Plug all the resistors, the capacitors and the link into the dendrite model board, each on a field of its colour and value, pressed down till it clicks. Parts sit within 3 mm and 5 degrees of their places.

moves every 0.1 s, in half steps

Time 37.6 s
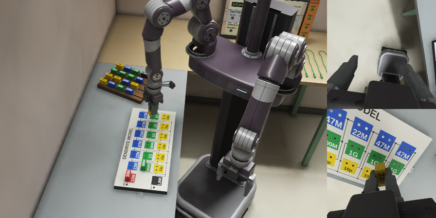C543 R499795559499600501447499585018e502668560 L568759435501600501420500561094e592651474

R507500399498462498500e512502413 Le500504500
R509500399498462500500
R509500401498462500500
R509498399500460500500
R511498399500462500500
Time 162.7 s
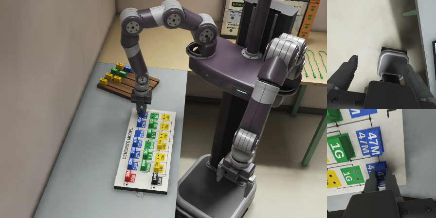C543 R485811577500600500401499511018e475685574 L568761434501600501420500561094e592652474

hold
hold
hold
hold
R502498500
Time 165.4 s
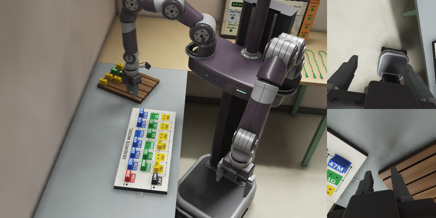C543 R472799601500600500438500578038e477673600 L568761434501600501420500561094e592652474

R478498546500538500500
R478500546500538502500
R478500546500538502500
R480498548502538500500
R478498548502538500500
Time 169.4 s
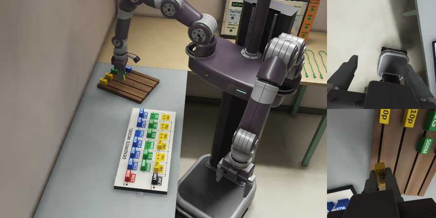C543 R459794622500600501514499599018e480672615 L568761434501600501420500561094e592652474

R544498406498462500500
R544498406498462500500
R543498404498462500500
R543500404500462500500
R544498406500462498500
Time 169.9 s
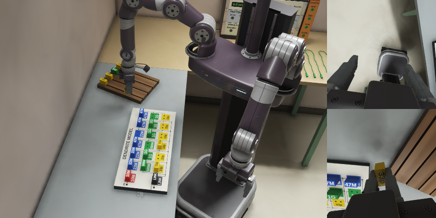C543 R468795599499600500482500598018e478668597 L568761434501600501420500561094e592652474

R542498406500462498500
R540498408500462500500
R542498408498462500500
R544498406498462500500
R543500404498462500500
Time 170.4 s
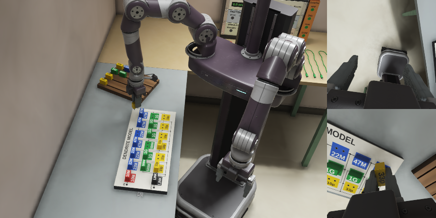C543 R479794574500600501449499586018e480668573 L568761434501600501420500561094e592652474

R542500406498462500500
R542498406498460498500
R544498406500460498500
R544500406500462500500
R542500406498462500500
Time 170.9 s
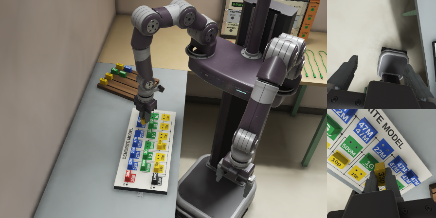C543 R490794548500600501422499563018e491668547 L568761434501600501420500561094e592652474

R540500406498462498500
R540498406498462498500
R540500406498462500500
R542504406498462500500
R540512410500462500500
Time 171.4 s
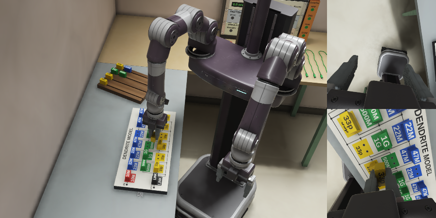C543 R501795520500600500404500529018e506669529 L568761434501600501420500561094e592652474

R533528425500466500500
R525540443498470500500
R513540469498480500500
R505534489498492500500
R502520500498498500500
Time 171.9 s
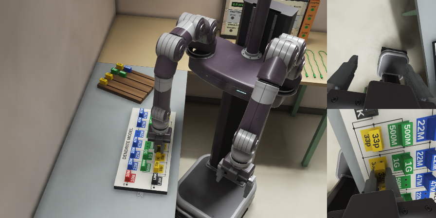C543 R506804509500600500401500511018e513678521 L568761434500600501420500561094e592652474

hold
hold
hold
R500500504
R498502504
R496506504
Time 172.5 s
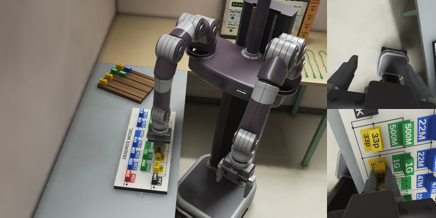C543 R505805510500600500401500511018e512680521 L568761434500600501420500561094e592652474

R498508504
R500508502
R500508502
R500510502
R500510500
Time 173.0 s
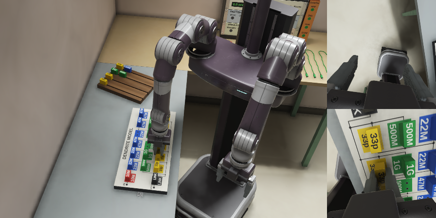C543 R505808510500600500401500511018e512682520 L568761434500600501420500561094e592652474

R500512502
R500514502
R500514502
R500514502
R500518502
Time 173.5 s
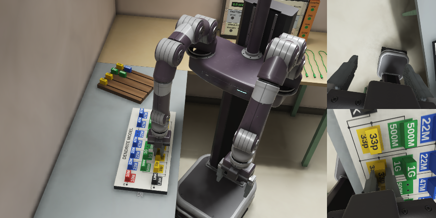C543 R505809510500600500401500511018e512684520 L568761434500600501420500561094e592652474

R500522502
R500526502
R500526502
R500500500
hold
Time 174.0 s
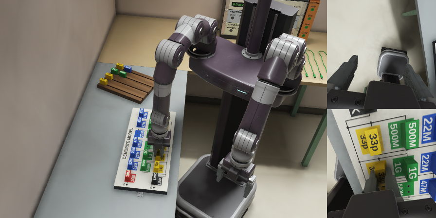C543 R505810510500600500401500511018e512685520 L568761434500600501420500561094e592653474

hold
hold
hold
hold
R500500502500500500520
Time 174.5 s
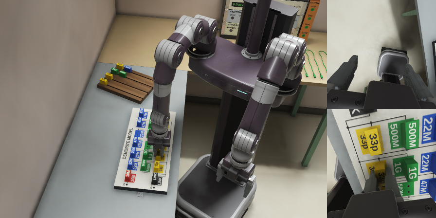C543 R505810510500600500401500511018e512685520 L568761434500600501420500561094e592652474

hold
hold
hold
R500494502
R500478502
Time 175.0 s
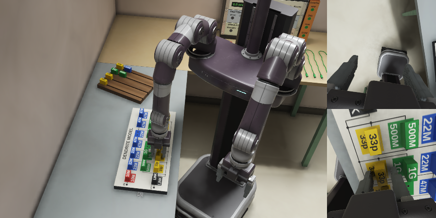C543 R505810510500600500401500511038e512685520 L568761434500600501420500561094e592652474

R499460506500506500500
R491450531500518500500
R481450560500530500500
R473466581500536500500e449464535 Le500504498
R469486595500536500500
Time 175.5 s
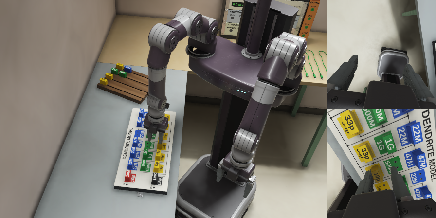C543 R501799521500600500405500530038e506673526 L568761434500600501420500561094e592652474

R467498599500536500500
R467500601502538500500
R467500599502538500500
R467500599500538500500
R469500601502538500500
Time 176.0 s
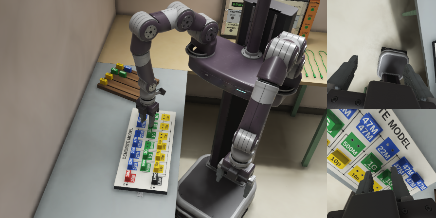C543 R492799547501600499420501560038e489673545 L568761434500600501420500561094e592652474

R469500599502536502500
R469500599502536502500
R469500599502538500500
R467498599502538500500
R467498599502538502500
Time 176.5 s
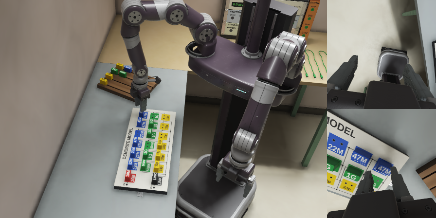C543 R483799577501600499449501586038e477673573 L568761434501600501420500561094e592652474

R467500599502538502500
R467500597502538500500
R467500599502538500500
R467500597500536502500
R467500597500536502500
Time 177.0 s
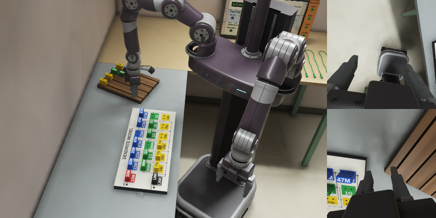C543 R474799603500600499481501598038e477672600 L568761434501600501420500561094e592652474

R467498599502538500500
R467498597502538500500
R463498598500538500500
R463498600500538502500
R467498601500538502500
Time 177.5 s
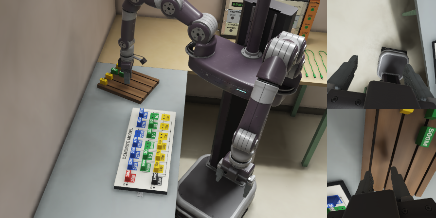C543 R465799630500600499516501599038e481675619 L568761434501600501420500561094e592652474

R469500599502536500500
R469502597502536500500
R472508587502534500500
R477514572502528500500
R484518548502518502500
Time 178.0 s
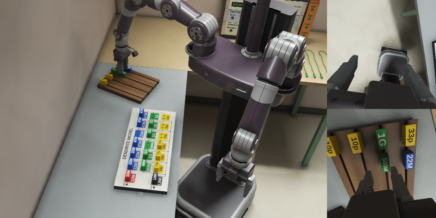C543 R457801651501600499543500590038e485683631 L568761434501600501420500561094e592652474

R492520525500510502500
R499514508
hold
hold
hold
R504516500
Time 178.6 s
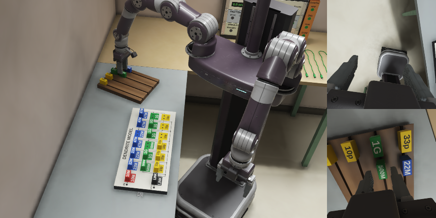C543 R456804654500600499547501588038e485688633 L568761434501600501420500561094e592652474

R506532499
R506530499
R504520500
R502508500
hold
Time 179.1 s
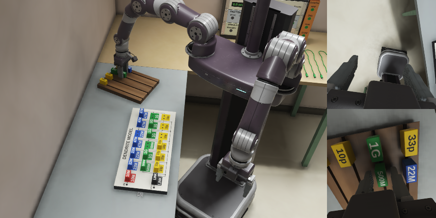C543 R457811654500600499547501588038e485694633 L568761434501600501420500561094e592652474

hold
hold
R502498500500500500462
hold
hold
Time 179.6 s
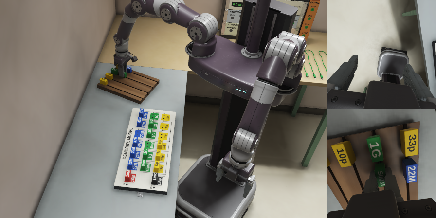C543 R457811654500600499547500588018e485694633 L568761434501600501420500561094e592652474

hold
R502494500
R502478500
R502458498500498500500
R507438487500486500500
R511428471500472500500
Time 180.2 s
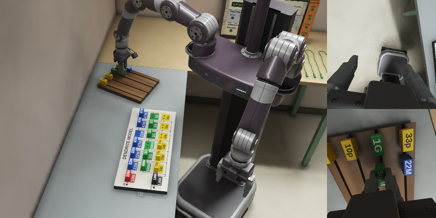C543 R457803653500600500543500590018e485685632 L568761434501600501420500561094e592652474

R519442444500464500500
R525468423500462498500
R528486413500462498500 L502500500
R530494409498462500500
R530498407498462500500
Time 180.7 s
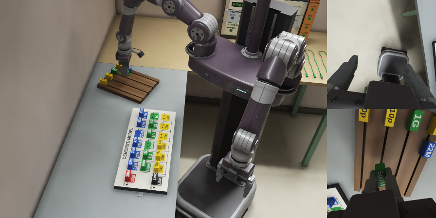C543 R463795633500600501510500599018e483672621 L568761434501600501420500561094e592653474

R530498409498462500500
R530498409498462500500
R530498409500462500500
R530500409500462498500
R528498411500464498500
